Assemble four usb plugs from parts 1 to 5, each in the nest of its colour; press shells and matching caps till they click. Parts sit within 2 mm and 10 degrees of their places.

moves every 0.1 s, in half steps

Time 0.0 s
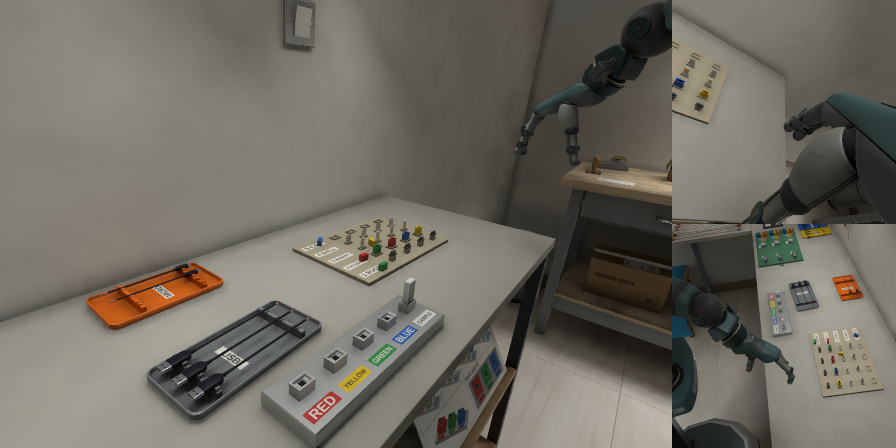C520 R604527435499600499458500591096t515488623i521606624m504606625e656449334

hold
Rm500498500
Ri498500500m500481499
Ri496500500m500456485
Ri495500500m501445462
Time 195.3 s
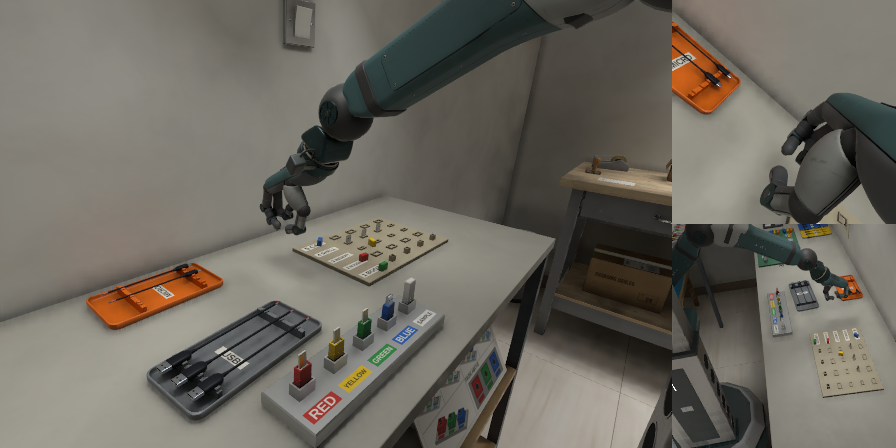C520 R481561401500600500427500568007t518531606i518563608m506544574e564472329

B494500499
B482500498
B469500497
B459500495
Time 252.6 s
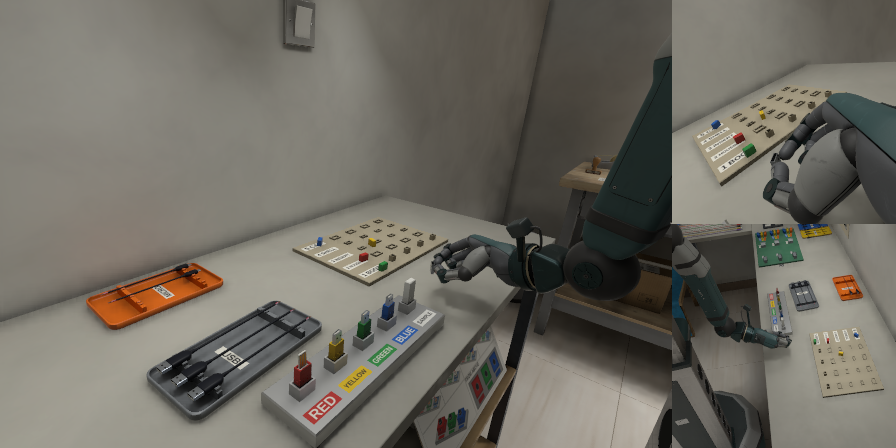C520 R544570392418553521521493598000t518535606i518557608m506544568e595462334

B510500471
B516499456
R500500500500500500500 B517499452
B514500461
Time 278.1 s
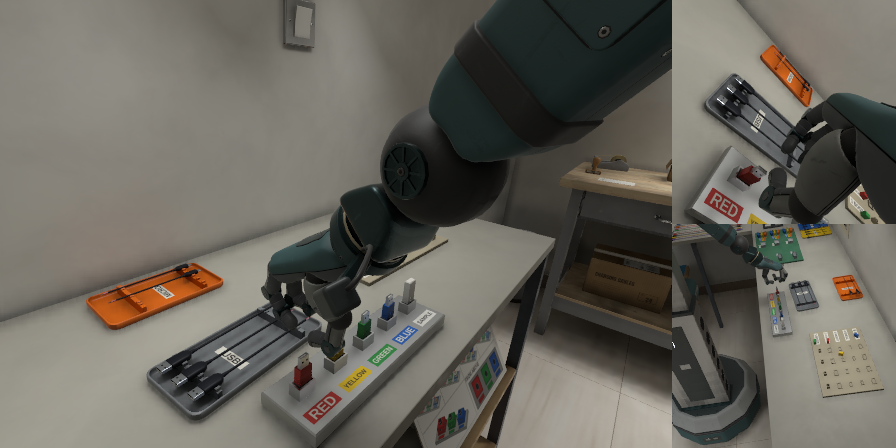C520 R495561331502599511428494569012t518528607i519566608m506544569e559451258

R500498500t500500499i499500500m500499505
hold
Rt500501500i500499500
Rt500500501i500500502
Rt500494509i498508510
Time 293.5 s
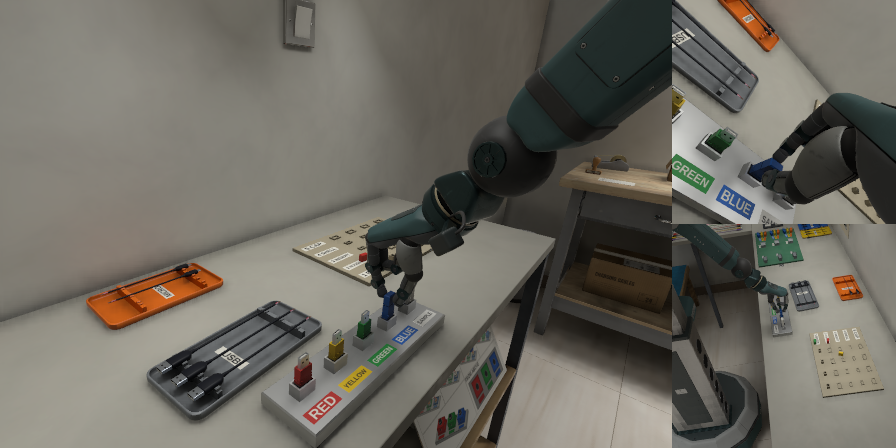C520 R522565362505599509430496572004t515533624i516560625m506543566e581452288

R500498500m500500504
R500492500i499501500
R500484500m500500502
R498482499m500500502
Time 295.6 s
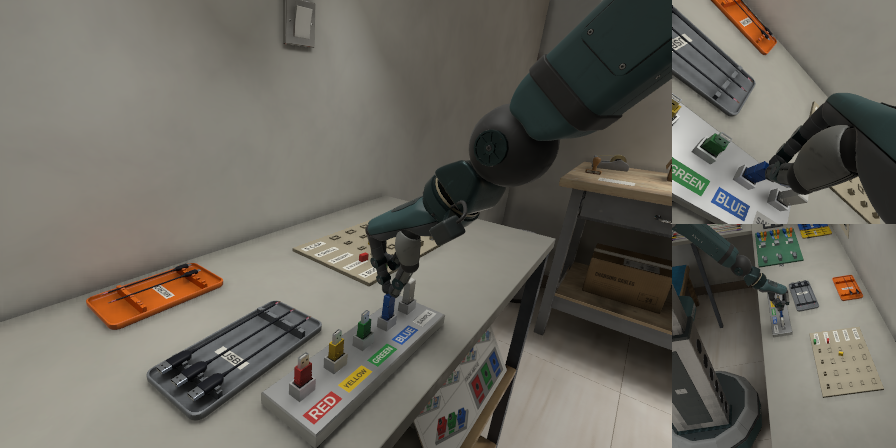C520 R522562362504599509430496572000t515541624i517551625m507543573e582451287

R501520498t501511496i502489496m500500497
R501524496t502517493i503482492m500500497
R501528498t503519492i504479491m500500497
R501530498t503517494i503481492m500500497
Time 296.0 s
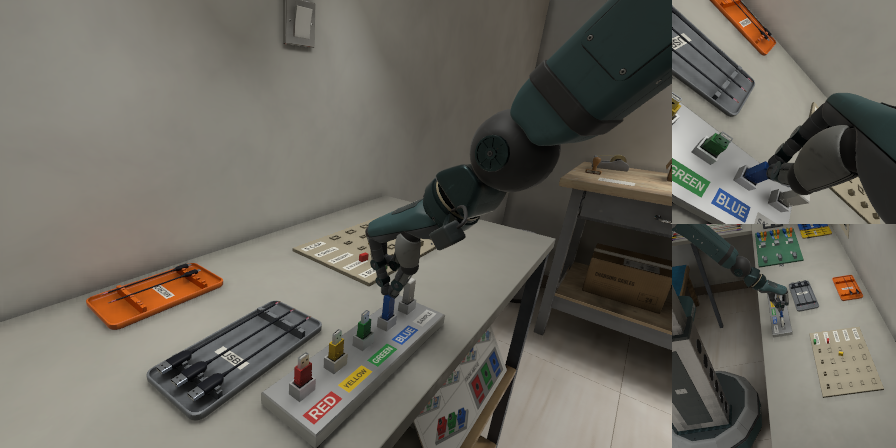C520 R521563362503599510430495572000t514542623i517551625m507543569e581452288

Rt502512496i501486495m500500497
R501520498t502508498i501491497
R501510498t502506499i501493498m500501499
R502500501t502507498m500501501
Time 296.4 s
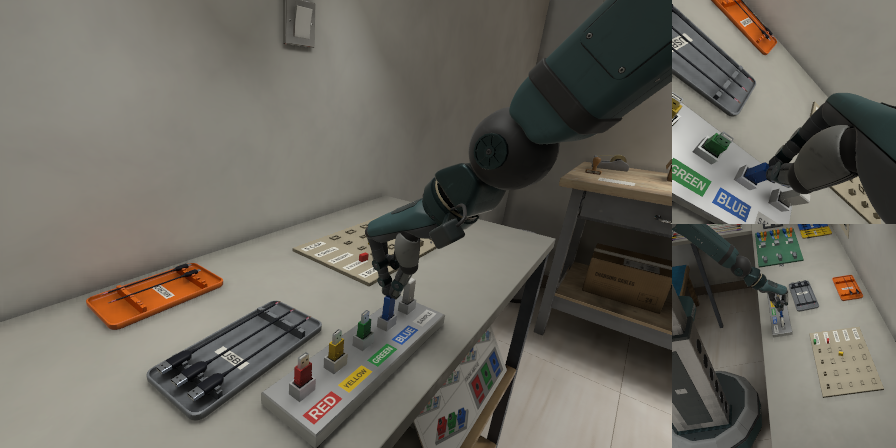C520 R521563362504599510430496572000t514541624i517550625m507544566e581452287

R502490501
R500490500t502506499i501496499m500500503
Rm500499503
R498498499t502507498i501495498m500499503
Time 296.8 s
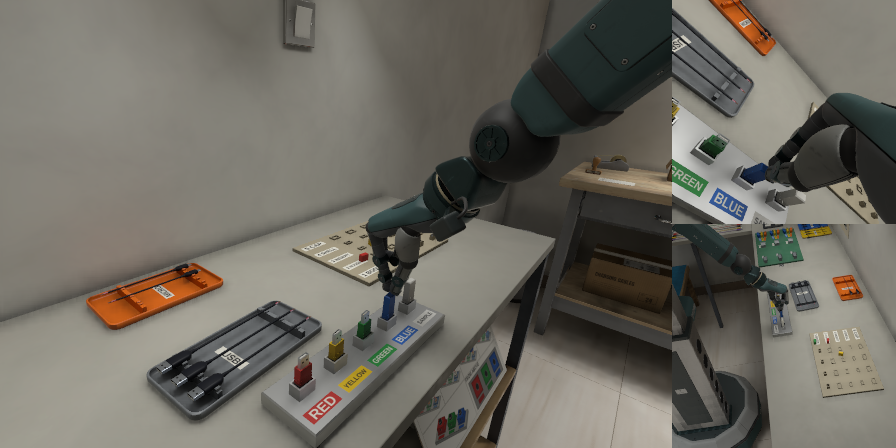C520 R522561362505599509430496572000t514541625i517551626m507543570e582451286

Rt502511497i501491497m500500501
Rt502513495i502487495m500500499
Rt502515494i502485494m500500497
Rt502513495i502487495m500500497
Rt503515494i503485494
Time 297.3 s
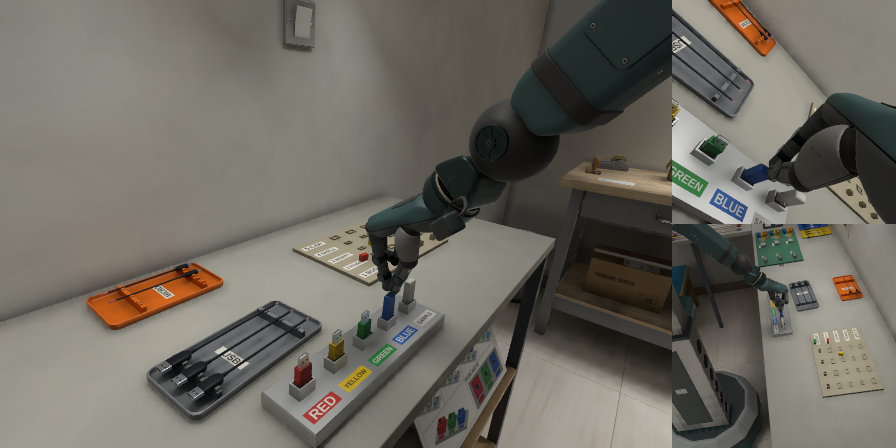C520 R521561362504599509430496572000t514542624i517551625m507543568e582451286

Rt502508497i502492497m500500497
Rt501503499i500497499
Rm500501499
R500490500t501501499i500498499m500501501
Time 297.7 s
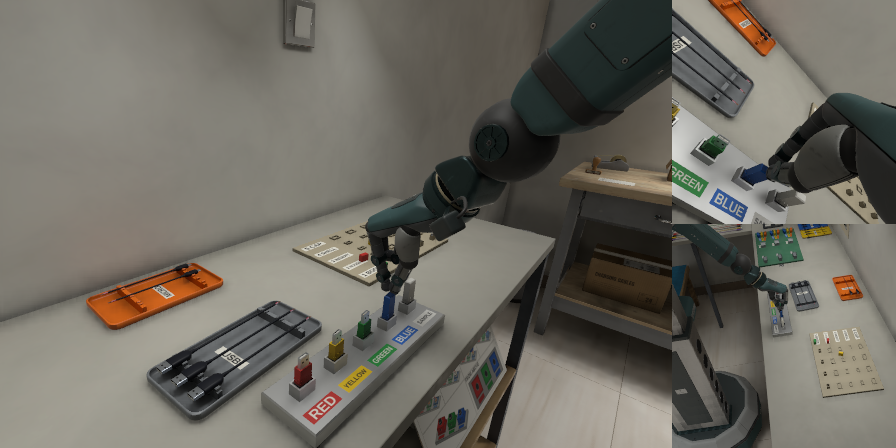C520 R521561362504599509430496572000t514542624i517552626m507544565e582451286

R497472503t501495499i500504500m500500504
R485470520497504501500t501489500i499511501m500500506
R463482549494510505500t501488500i499513500m500500506
R447496574492512506500i498509500m500500505
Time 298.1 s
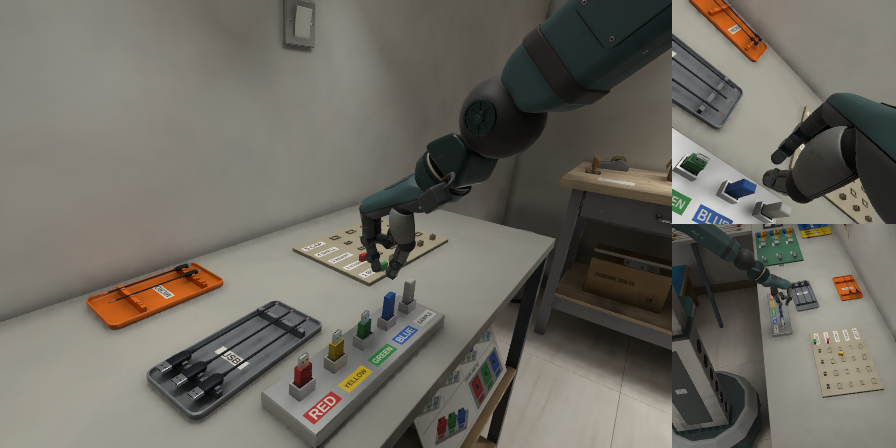C520 R518556367503600507433497574005t515532624i517561626m507544571e581452288

R441500582492512504500t500496500
R447498574492512504500t500499500
R456500560494510505500
R470500541497506503500t500501500
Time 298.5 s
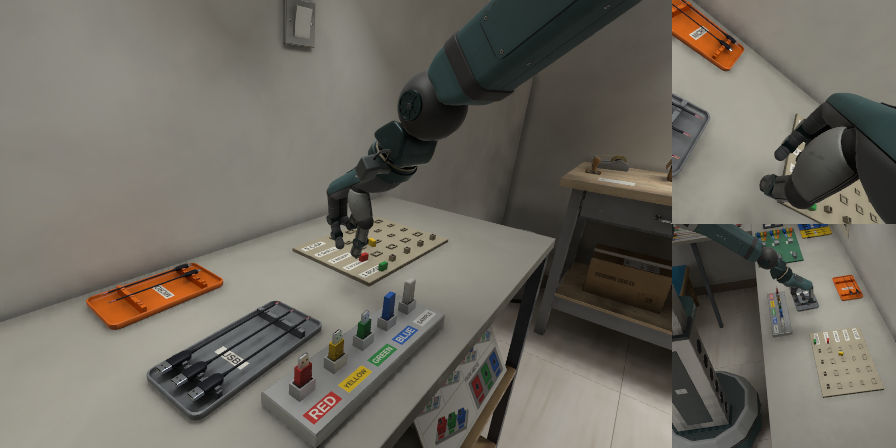C520 R506556382501600501439500579011t515529624i515565626m507544574e572459300

hold
hold
hold
R500500500
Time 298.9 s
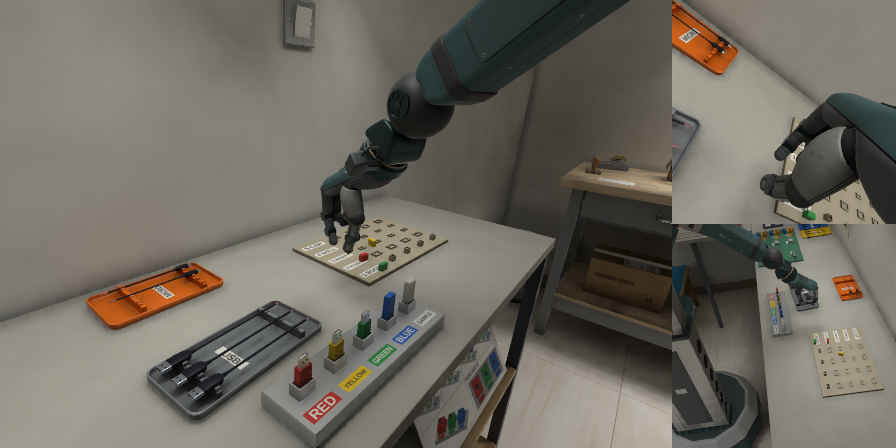C520 R505556384500600500440500580010t515529624i515565626m507544574e571460302

B499500499
B491500500
B477500501
B461500503
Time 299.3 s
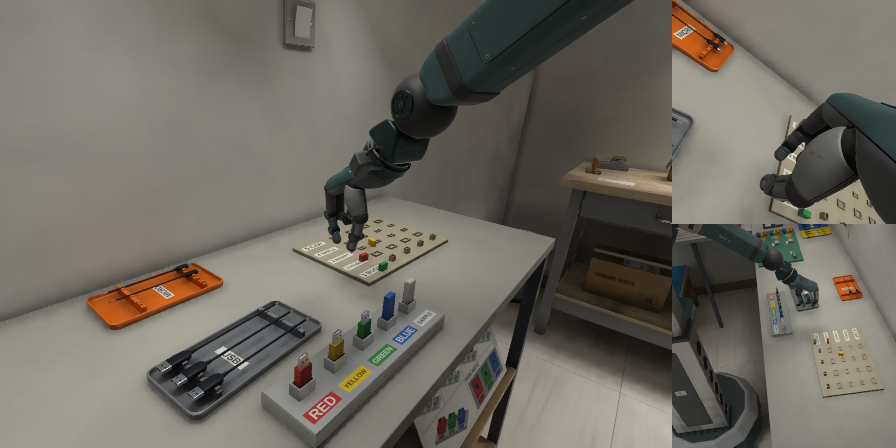C520 R507556387500600501440500580010t515529624i515565626m507544574e574460305

B450500504
B446500504
B449500504
B458500503
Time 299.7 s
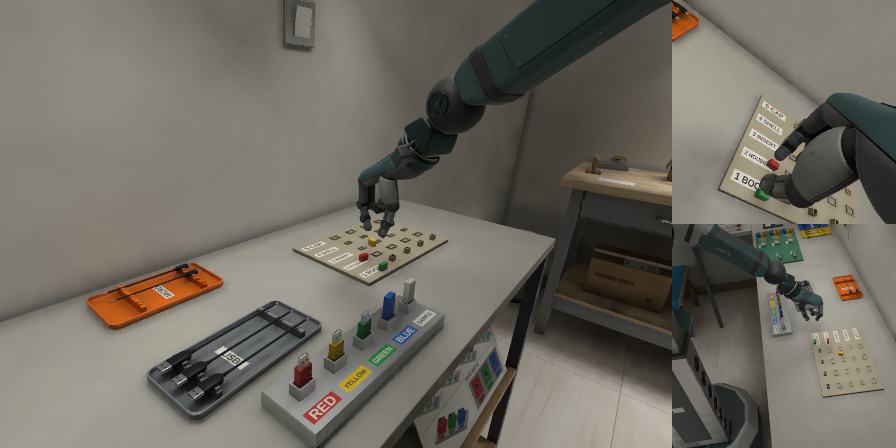C520 R521556403500600500439500579010t515529624i515565626m507544574e588460321

B472500502
B488500501
hold
hold
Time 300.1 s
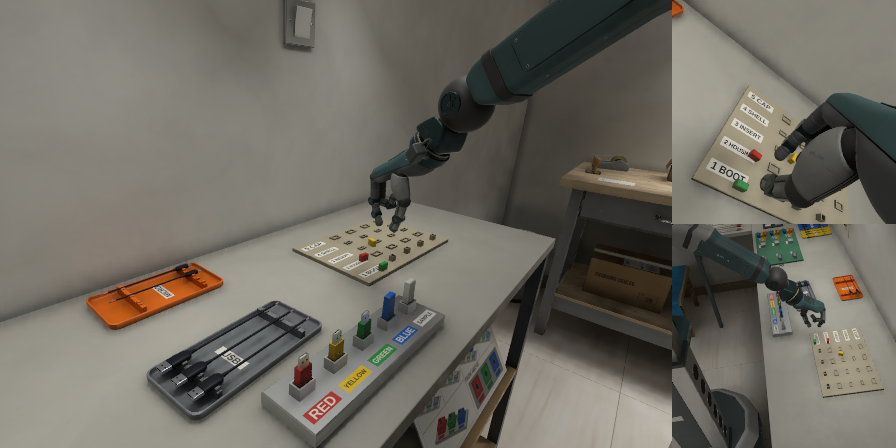C520 R525556408500600500439500579010t515529624i515565626m507544574e592460327

hold
R501500503
hold
hold
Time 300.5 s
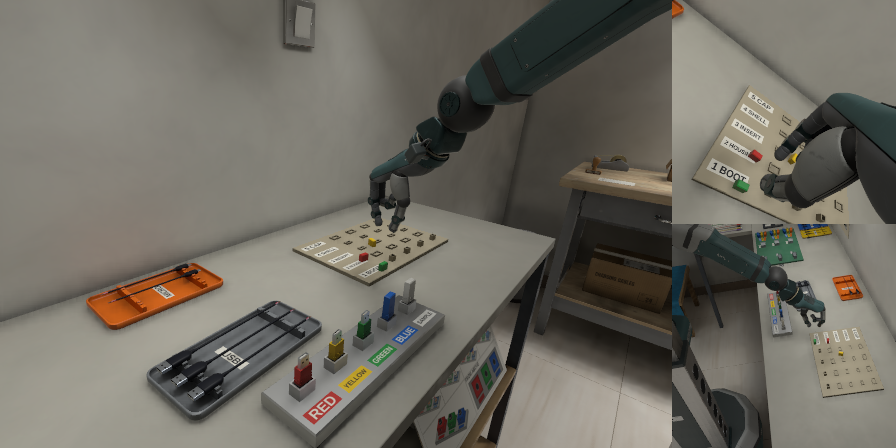C520 R525556408500600500439500579010t515529624i515565626m507544574e592460327

hold
R502524501
R503550503500502500500
R503562503
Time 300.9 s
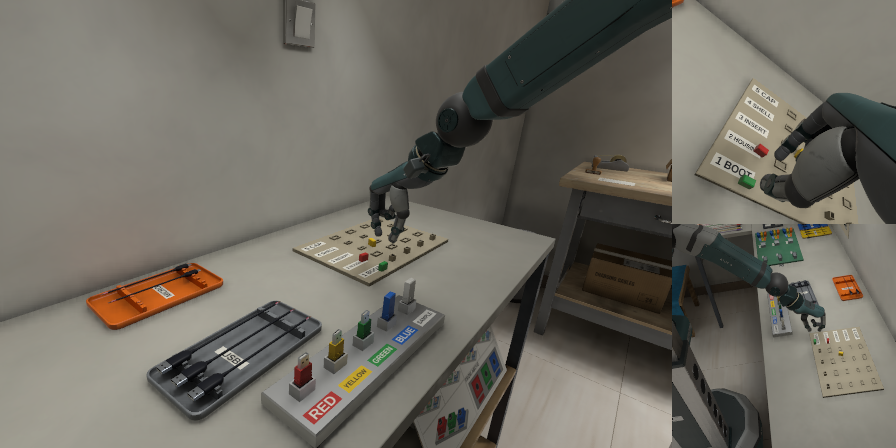C520 R526563409500600500440500580010t515529624i515565626m507544574e591461329

R503560503
R504554501
R502544501
R500532500
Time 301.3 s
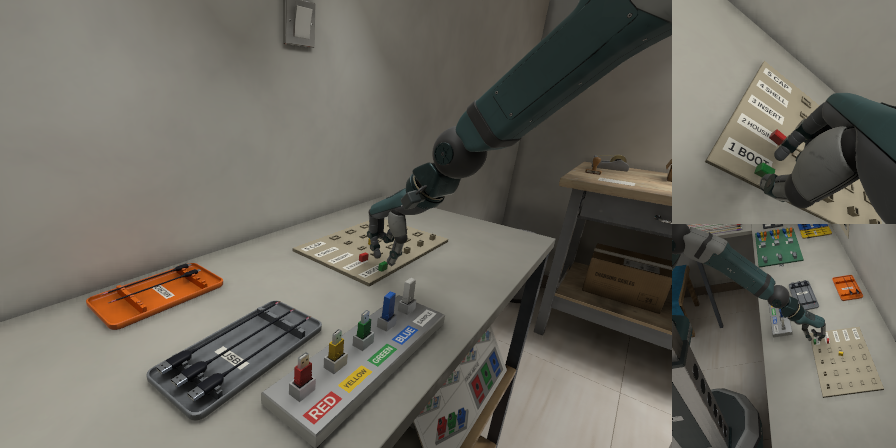C520 R526574409500600500440500580010t515529624i515565626m507544574e588465333

R500524500
hold
hold
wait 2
Rt500504501i500494500
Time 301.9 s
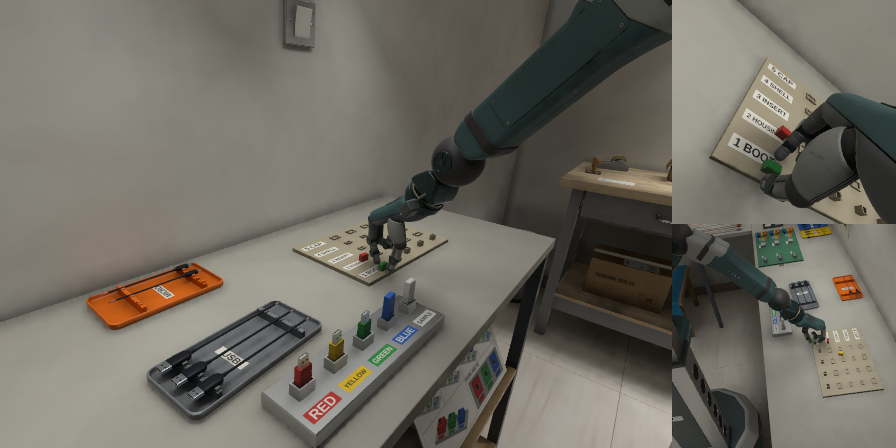C520 R526576409500600500440500580010t515529624i515565626m507544574e587467334

hold
Rt500504500
Ri500497499
Rt500506498i501493498m500500499
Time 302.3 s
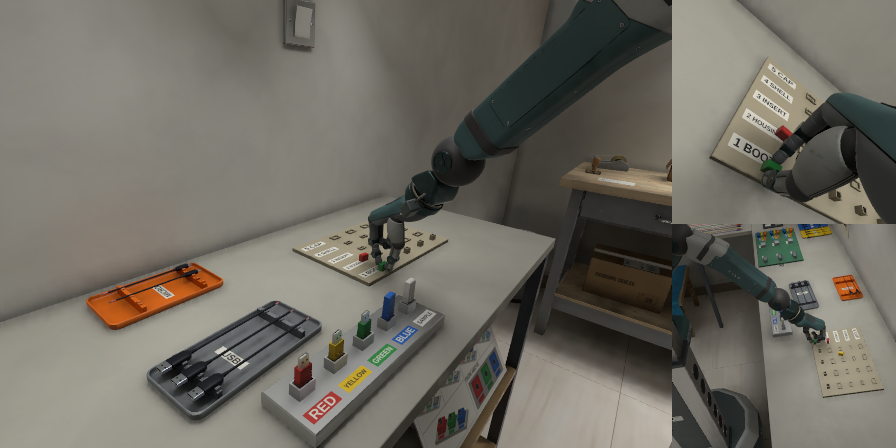C520 R526576409500600500440500580002t515534624i516559626m507544574e587467334

Rt500502499i500497499m499500500
Rt501505499i501495499m500500499
Rt501505499i501495499m500500497
Ri501494498
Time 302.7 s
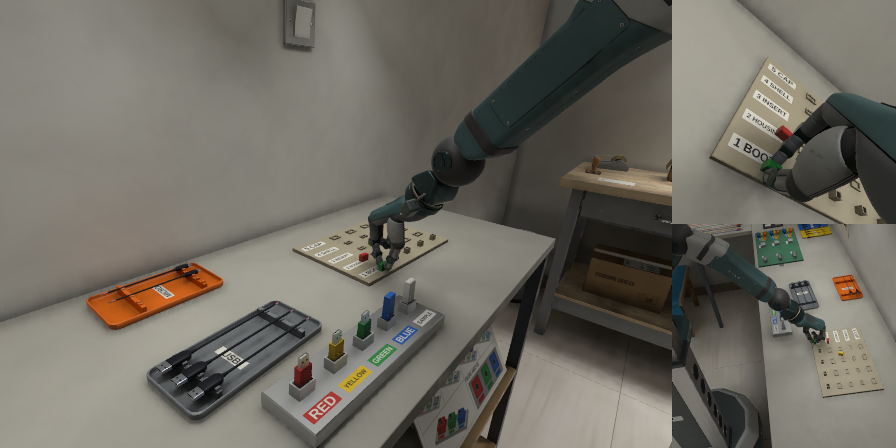C520 R526576409500600500440500580000t516536624i516556625m506544572e587467334

R500494500t500505499i501494498m500500497
R500486500t500506498i501494498m500500497
R500466500m500500497
R501444496m500500497
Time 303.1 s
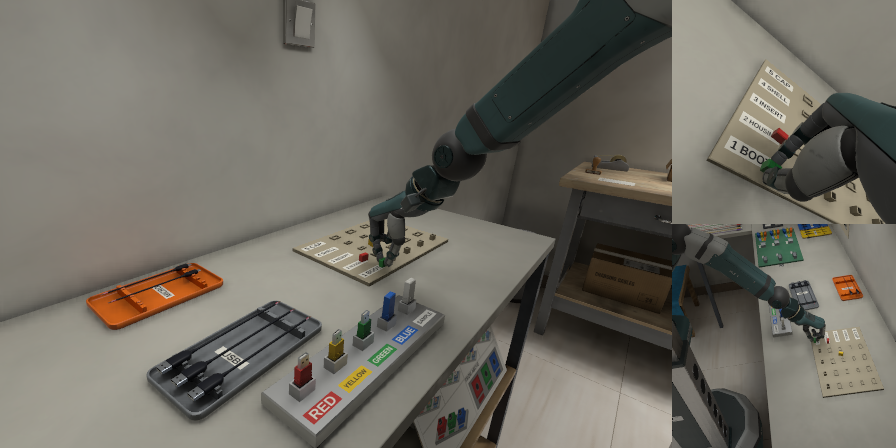C520 R526574409500600500440500580000t515536624i516556625m506544569e588465333

R503424478
R506420456500496500500m500500497
R509442425502492501500
R512470403502490501500
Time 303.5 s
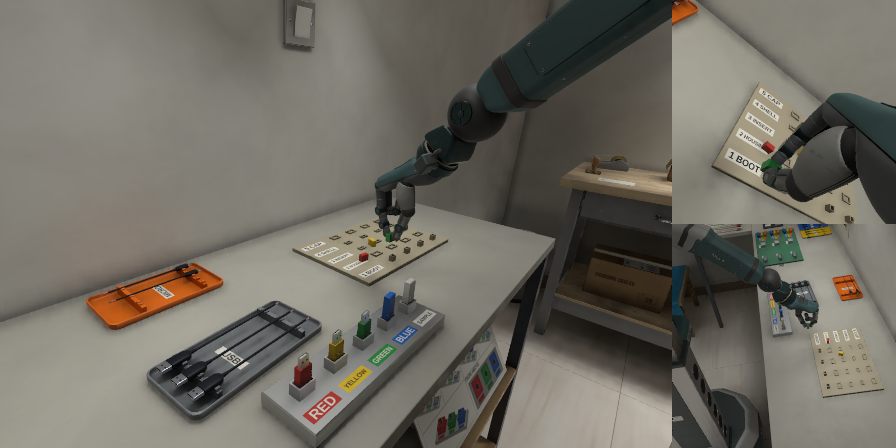C520 R527558400499600501437499578000t515536624i516556625m507544565e595457322

R513490393499488502500
R512498395499488502500
R509502411500488500500
R507502431500490500500
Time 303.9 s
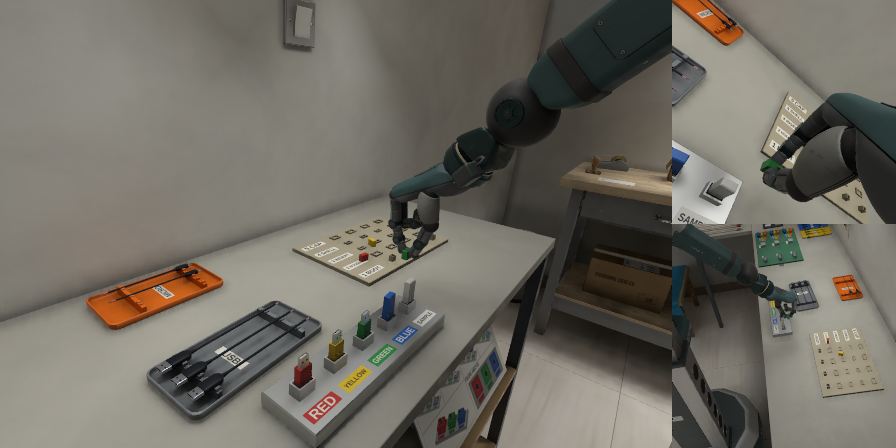C520 R530556379498600502431497572000t515536624i516556625m507544565e602451309

R503502459
hold
hold
R498500499
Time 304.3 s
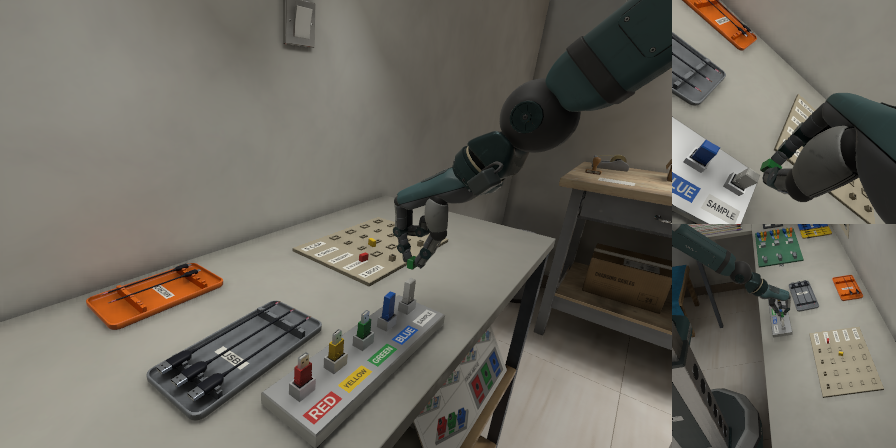C520 R531556374498600502429497571000t515536624i516556625m507544565e604450306

hold
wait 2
R498498499
hold
hold
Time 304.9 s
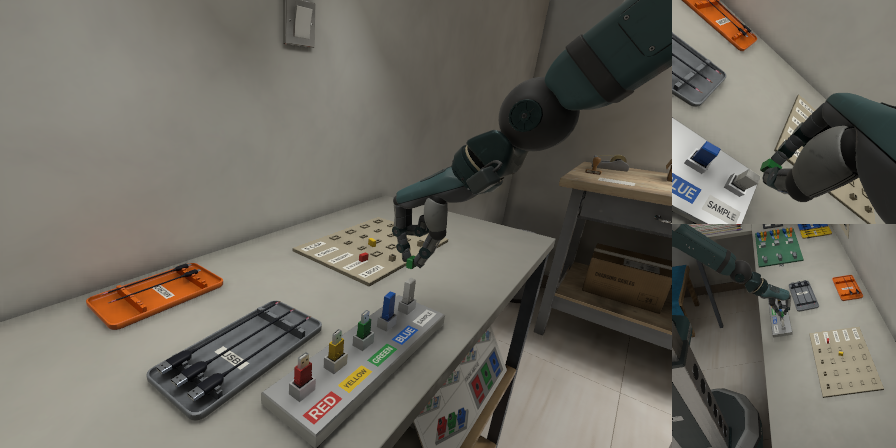C520 R531556374498600502429497571000t515536624i516556625m507544565e604450306

hold
B504500501
B516500503
B532500505
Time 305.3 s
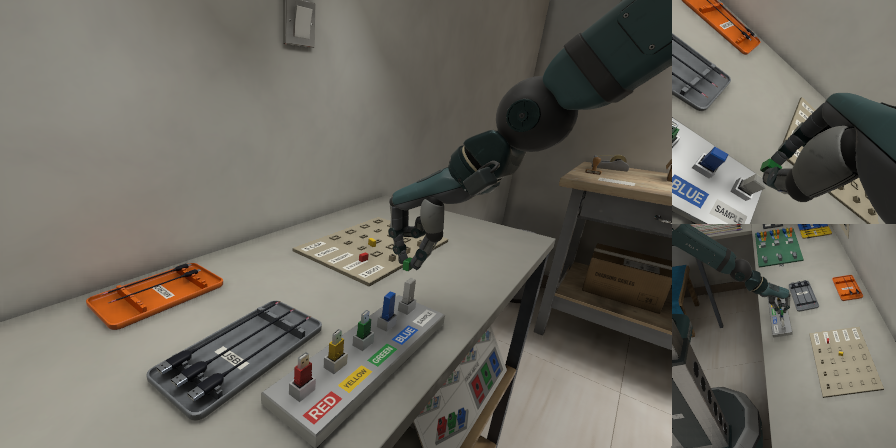C520 R528556370498600501429498570000t515536624i516556625m507544565e602450304

B544500506
B548500506
B544500506
B531500505
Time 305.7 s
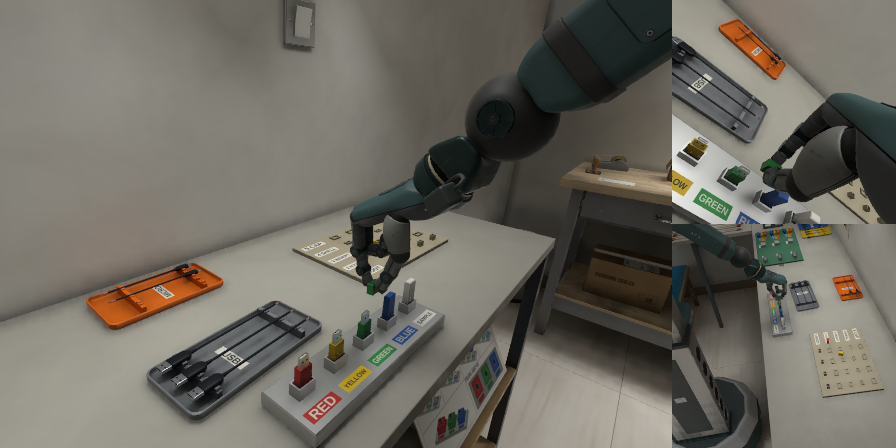C520 R514556353498600502428497569000t515536624i516556625m507544565e590450289

B514500502
hold
hold
hold
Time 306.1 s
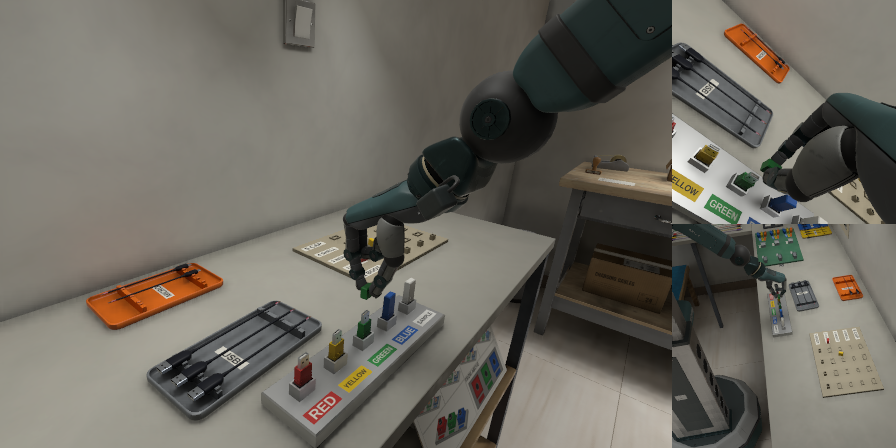C520 R513556352498600502427497569000t515536624i516556625m507544565e588450286

R499500497500500500500
hold
hold
hold
R501512498
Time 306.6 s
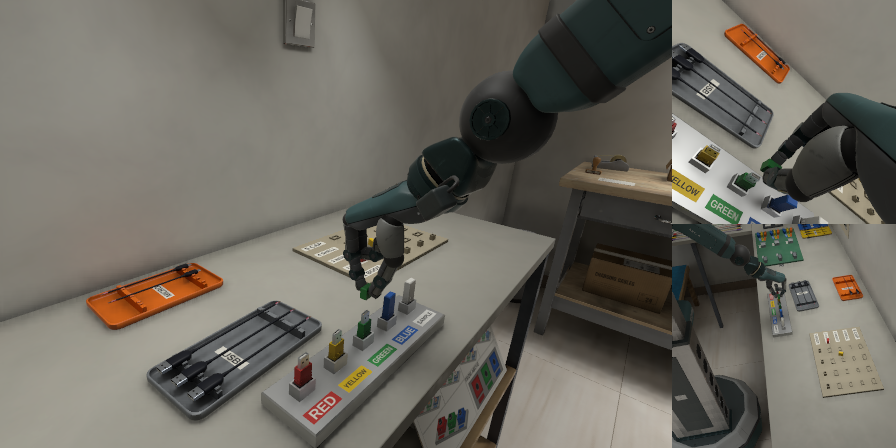C520 R513556352498600502428497569000t515536624i516556625m507544565e588450286

R501522496501502503500
R501522498
R501516498
R500508500500500500500
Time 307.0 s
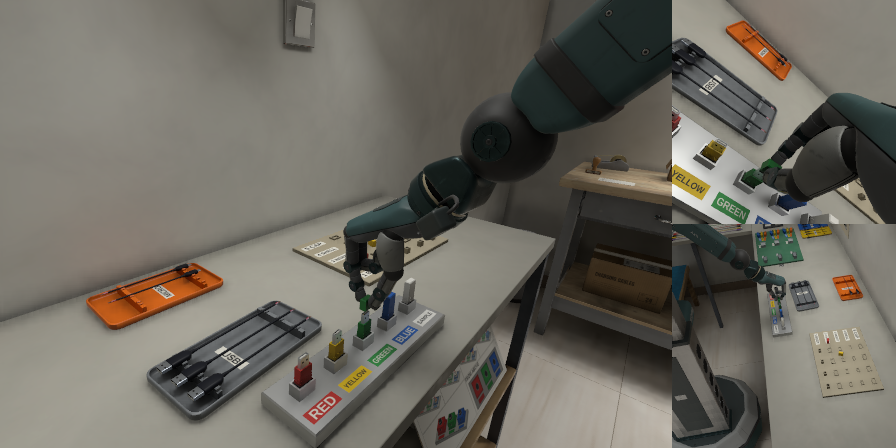C520 R513560351497600502428496569000t515536624i516556625m507544565e586451288

hold
hold
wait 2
R500502500501498498500t501505499
R499504497
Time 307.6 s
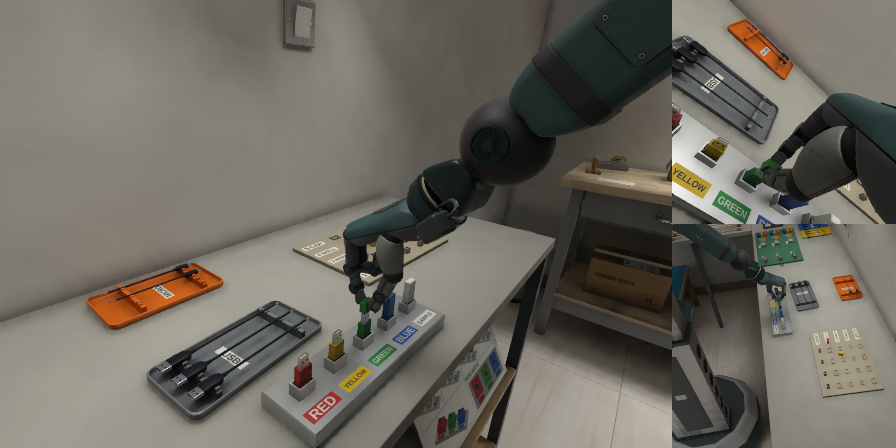C520 R513561351497600502427497569000t516536624i516556625m507544565e586451288

R498506499
R499506502
R499508502
R500508500
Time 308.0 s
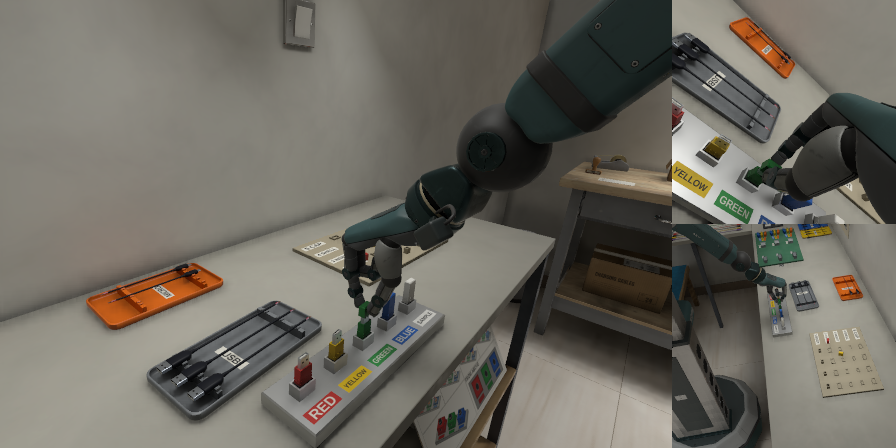C520 R513562351498600502427497569000t516536624i516556625m507544565e585451289

R501506498
hold
hold
hold
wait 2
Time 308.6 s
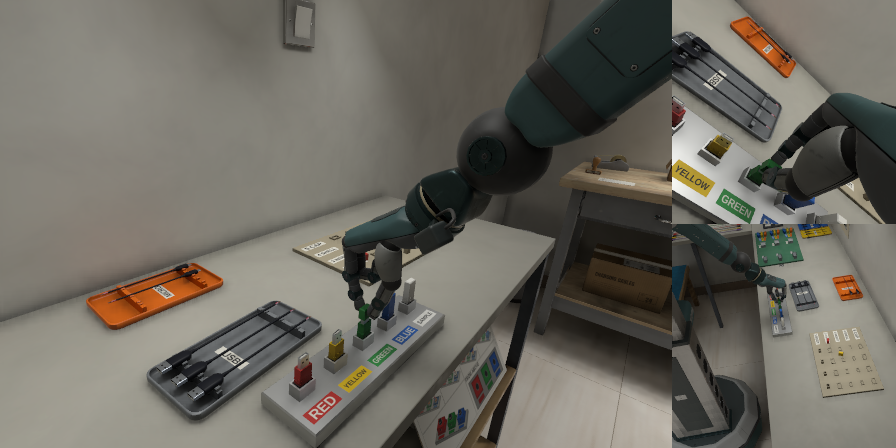C520 R513563351497600502427497569000t516536624i516556625m507544565e585451289

R502500501
hold
hold
hold
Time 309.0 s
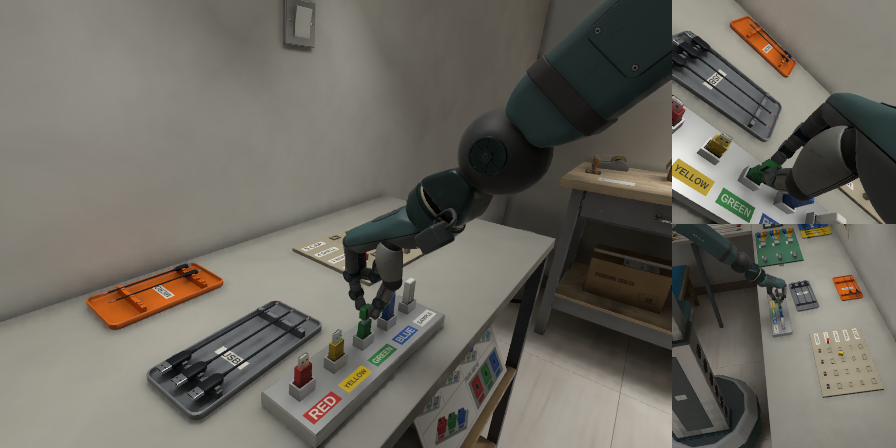C520 R513563351497600502427497569000t516536624i516556625m507544565e585451289

R500504500
R500506500
R500508500
R500506500
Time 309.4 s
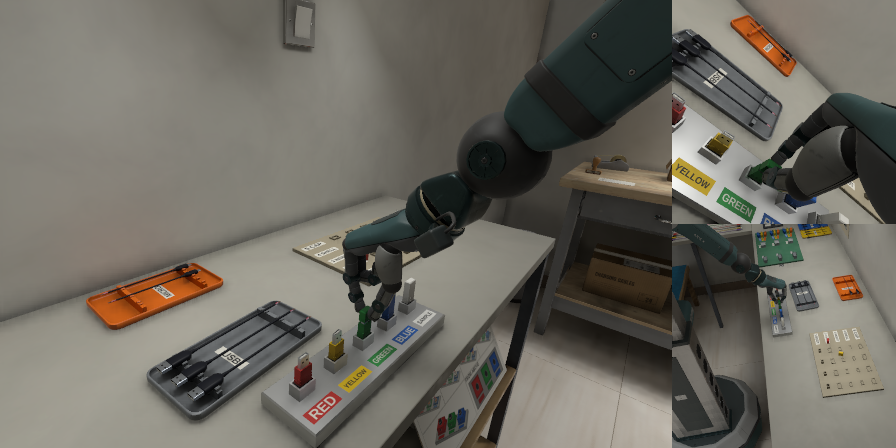C520 R513564351498600502427497569000t516536624i516556625m507544565e584451290

hold
hold
Rt500504499i500496499
Rt500501500i500499500
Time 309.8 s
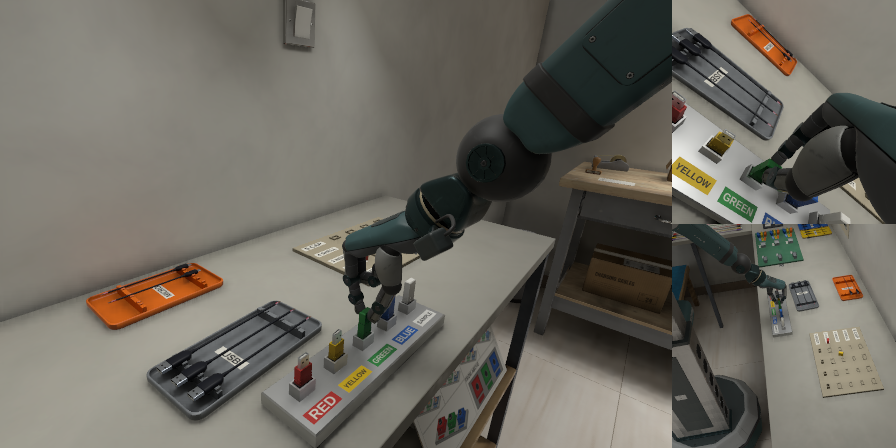C520 R513564351498600502427497569000t516535624i516556625m507544565e584452290

Rt500499500i500501500
Rt500497500i500503500
Rt500497500
hold
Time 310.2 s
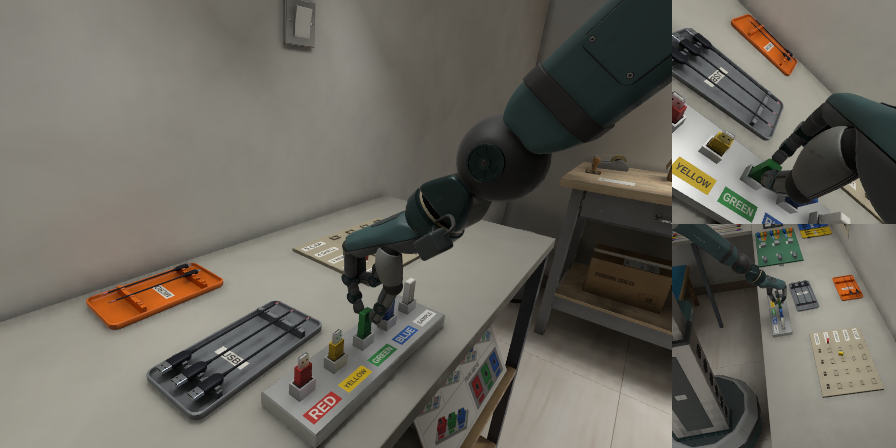C520 R513564351498600502427497569004t515533624i516558625m507544565e584452290

Rt500499500i500503500m500499503
Rm500499505
Ri499502500m500500504
R500492500m500500502
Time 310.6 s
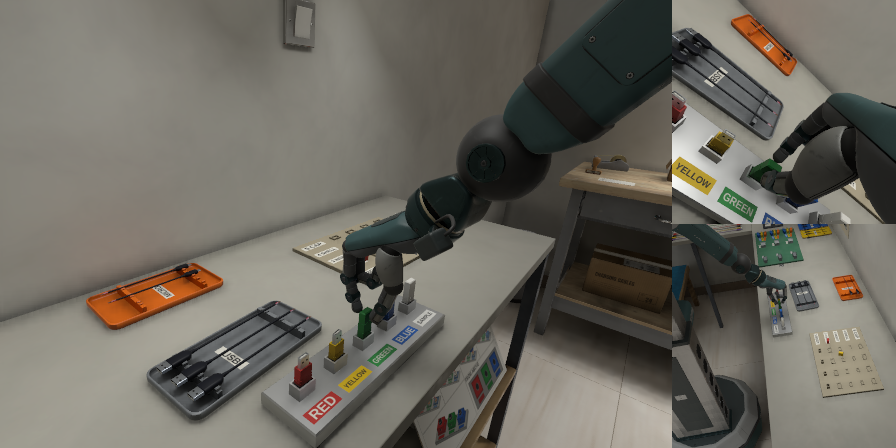C520 R513564351498600502427497569005t515532624i516561625m507543569e584452290

R500486500m500500502
R500486500m500500502
R501488498m500500502
Rm500500502
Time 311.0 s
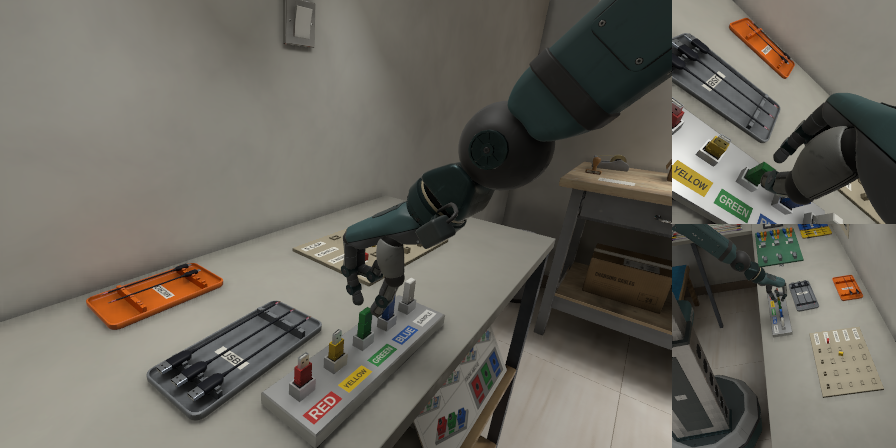C520 R513562351498600502427497569005t515532624i515561625m507543571e586451288

Rm500500502
Rm500500502
Rm499501502
Rt500505500i501495500
hold
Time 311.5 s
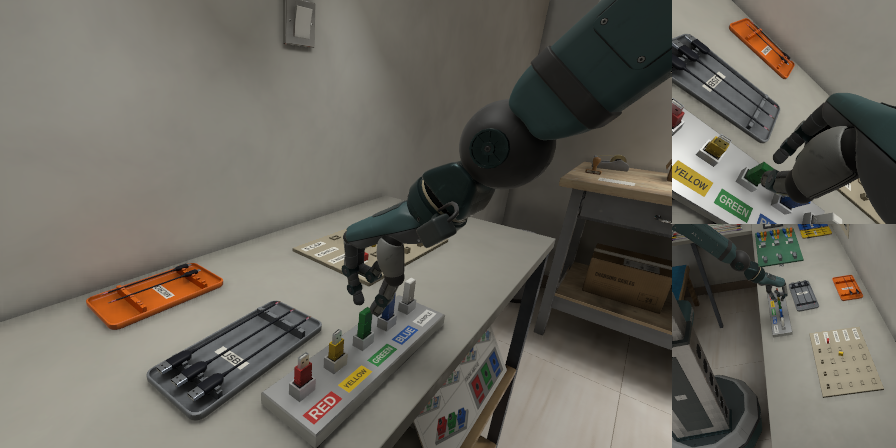C520 R513561351497600502427497569002t516534624i516559626m506544574e586451288

Ri501495500
Rt499504500i500495500
Rt499504500i500495500
Rt500504500i501495500
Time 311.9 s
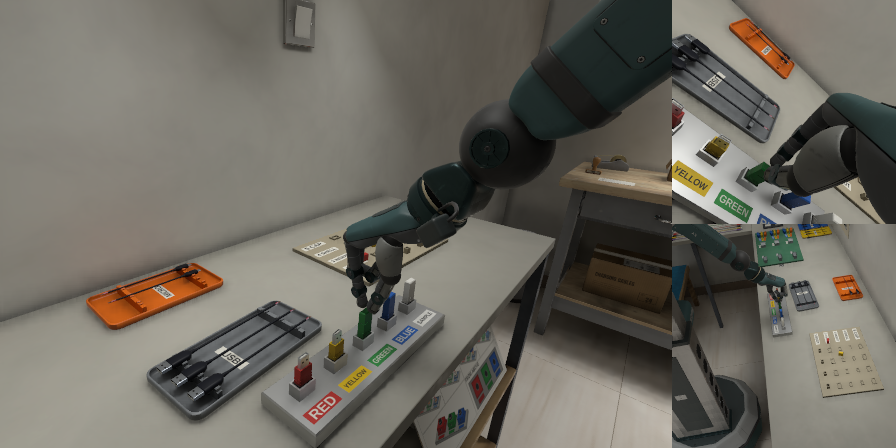C520 R513561351497600502427497569000t515539624i516554626m506544574e586451288

Rt500505500
R500498500t501505498i501493498
R500500500t501507498i501493498m501500497
R500506500t500505498i500495498
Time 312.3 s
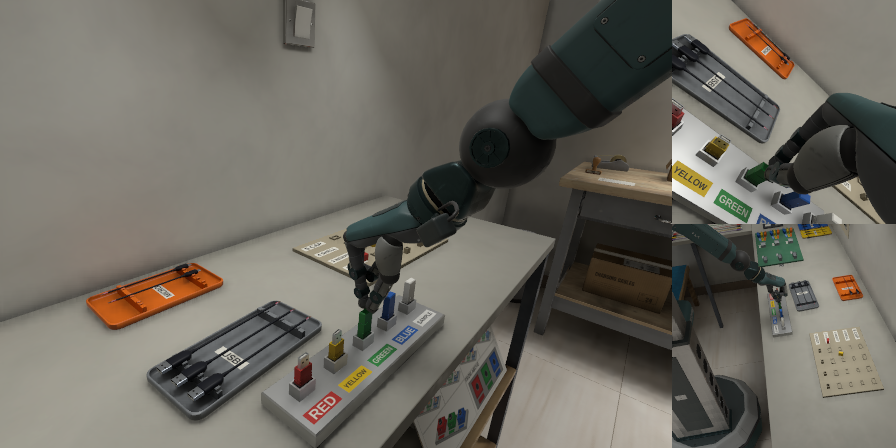C520 R513561351497600502427497569000t515540625i517551625m506544573e586451288

R500512500m500500497
R500516500t500505499i500497499m500500497
R503520499t501510497i501493497
R503526499
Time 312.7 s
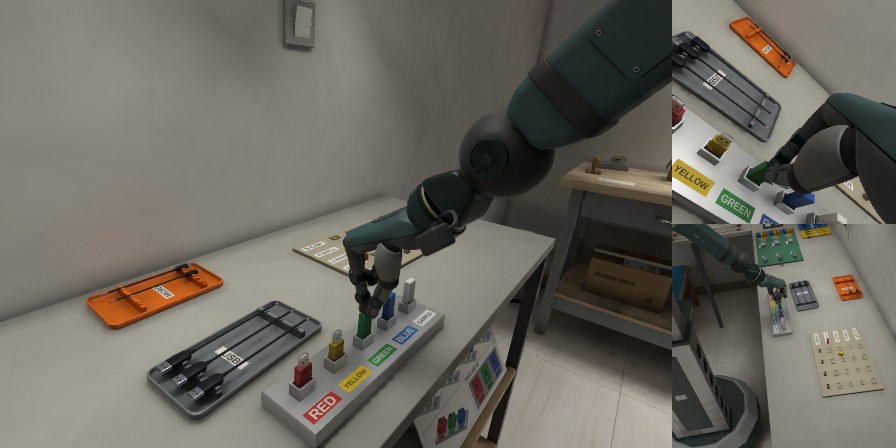C520 R513563351497600503427496569000t514539625i517548625m506544569e585451289

R503528499t501511497i501493497
R503528497
hold
R503520497
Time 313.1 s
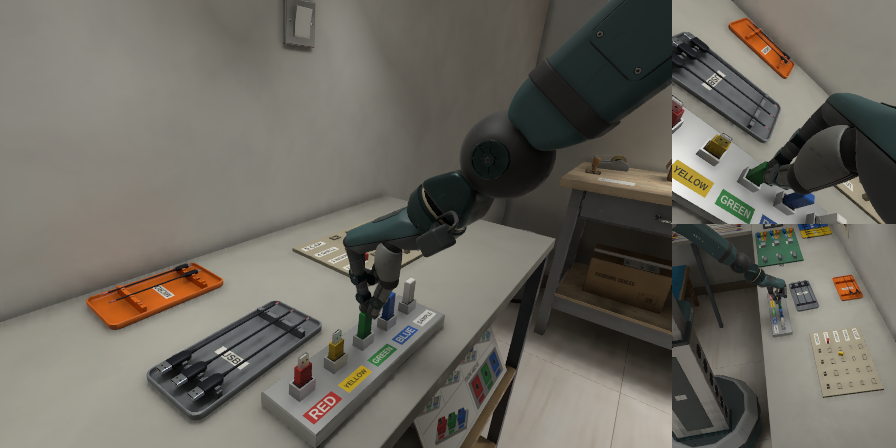C520 R513563351496600503427495569000t514537625i517547624m506544569e584451289

R501510498
R501498498499498497500
R503490499
R502490501i501494498
